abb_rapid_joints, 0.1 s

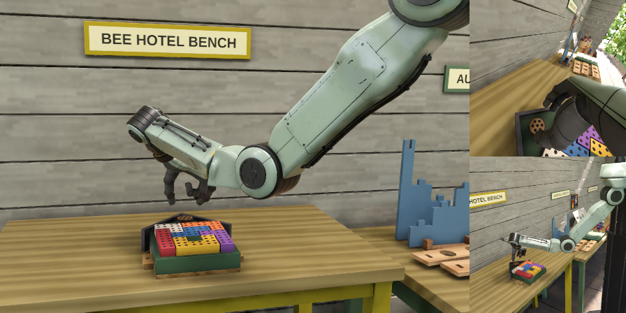R joints 32 37 68 -43 -104 115, 543 -470 128, 17 -31 -94, -88 -48 0, 54, tips 20 20 149, 31 92 150, 8 93 150, -13 48 80. Torso joints 707. Base. Camera 283 715 460, 11 -98 -18, -99 -11 2
MoveAbsJ [31.8,37.2,68.5,-43.1,-104.4,114.7], vmax, fine, tool0;
g_MoveTo 53.5;
Set_thumb [19.5,19.9,148.7];
Set_index [31.1,92.3,149.9];
Set_middle [8.2,92.8,150.0];
Set_ring [-13.3,48.5,79.5];
Set_torso [707.2];
Set_base [0.0,0.0,0.0];

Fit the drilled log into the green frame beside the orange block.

MoveAbsJ [30.7,31.3,79.9,-45.2,-101.6,110.5], vmax, fine, tool0;
g_MoveTo 71.3;
Set_thumb [19.5,9.7,148.7];
Set_index [31.1,102.5,149.9];
Set_middle [8.2,102.9,150.0];
Set_ring [-13.3,48.0,78.8];
